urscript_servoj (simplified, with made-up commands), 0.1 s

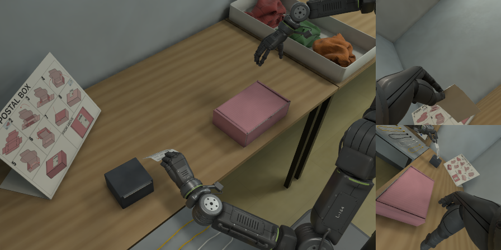R joints 105 30 -118 79 134 -44 -46, 582 -76 182, 0 1 -100, 27 96 1, 81, tips 13 -10 103, 18 89 104, 3 90 105, -10 90 102, -23 87 86. L joints -15 33 43 97 123 -35 -78, 464 523 200, 90 -7 -44, -44 4 -90, 0, tips 13 -34 104, 14 -43 105, 5 -37 55, -8 -34 49, -18 -34 45. Torso joints 696. Base. Camera -73 922 1076, 50 -44 -74, -66 -76 1
right: servoj([1.8307, 0.5228, -2.0554, 1.3755, 2.3419, -0.7617, -0.8026])
right: rq_move(0)
right: set_thumb([0.013, -0.010, 0.103])
right: set_index([0.018, 0.089, 0.104])
right: set_middle([0.003, 0.090, 0.105])
right: set_ring([-0.010, 0.090, 0.102])
right: set_little([-0.023, 0.087, 0.086])
left: servoj([-0.2616, 0.5768, 0.7474, 1.6992, 2.1390, -0.6114, -1.3667])
left: rq_move(255)
left: set_thumb([0.013, -0.034, 0.104])
left: set_index([0.014, -0.043, 0.105])
left: set_middle([0.005, -0.037, 0.055])
left: set_ring([-0.008, -0.034, 0.049])
left: set_little([-0.018, -0.034, 0.045])
set_torso([0.696])
set_base([0.000, 0.000, 0.0000])

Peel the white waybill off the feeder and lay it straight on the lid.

right: servoj([1.8293, 0.5082, -2.0562, 1.3648, 2.3422, -0.7632, -0.7972])
right: set_thumb([0.013, -0.011, 0.103])
right: set_middle([0.003, 0.089, 0.106])
right: set_little([-0.023, 0.088, 0.086])
left: servoj([-0.2503, 0.5790, 0.7469, 1.6773, 2.1444, -0.6230, -1.3750])
left: set_thumb([0.013, -0.040, 0.102])
left: set_index([0.016, -0.035, 0.102])
set_base([-0.005, -0.020, 0.0030])
